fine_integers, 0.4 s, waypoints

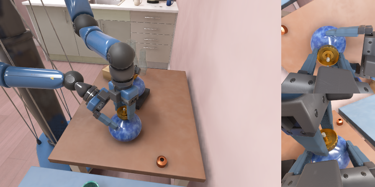R 509 -79 92, 86 4 -50, 3 -100 -1, 94. L 527 -77 125, 0 0 -100, -96 28 0, 54. Base. Camera 744 -434 552, -31 71 -63, 91 41 2
50923,-7888,9193,-26970,-341,-15539,9400,52735,-7668,12489,-18850,25103,-35,5445,0,0,0

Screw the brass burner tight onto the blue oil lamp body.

50873,-7904,8790,-27062,-404,-15397,9400,52800,-7773,12353,-5468,30930,-51,4455,-3,-10,0
